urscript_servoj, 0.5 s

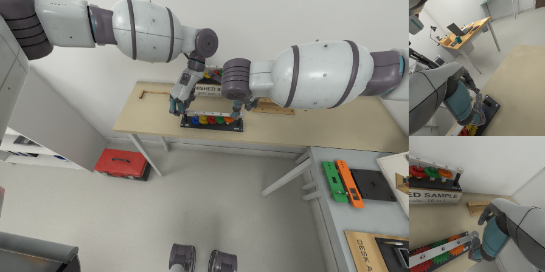R joints 116 34 -104 120 53 -101 129, 649 -84 97, 0 1 -100, 74 -67 -1, 24, tips 24 27 133, 25 89 135, 9 54 92. L joints 121 33 -109 95 114 -102 -143, 631 159 95, 1 -1 -100, 93 -38 1, 24, tips 24 -27 133, 25 -89 135, 9 -54 92. Torso joints 436. Base. Camera 206 11 576, 53 8 -84, 15 -99 0
servoj([2.0205, 0.5946, -1.8094, 2.0868, 0.9279, -1.7705, 2.2548]) # right
rq_move(204) # right
set_thumb([0.024, 0.027, 0.133]) # right
set_index([0.025, 0.089, 0.135]) # right
set_middle([0.009, 0.054, 0.092]) # right
servoj([2.1099, 0.5828, -1.9075, 1.6552, 1.9878, -1.7716, -2.4898]) # left
rq_move(204) # left
set_thumb([0.024, -0.027, 0.133]) # left
set_index([0.025, -0.089, 0.135]) # left
set_middle([0.009, -0.054, 0.092]) # left
set_torso([0.436])
set_base([0.000, 0.000, 0.0000])

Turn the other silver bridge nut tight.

servoj([2.1821, 0.7052, -1.8034, 2.1868, 1.0618, -1.7789, 2.2026]) # right
set_thumb([0.024, 0.028, 0.133]) # right
set_middle([0.009, 0.054, 0.093]) # right
servoj([2.2181, 0.6945, -1.8784, 1.7558, 2.0532, -1.8656, -2.4804]) # left
set_thumb([0.025, -0.026, 0.133]) # left
set_torso([0.438])
set_base([0.000, 0.000, 0.0001])
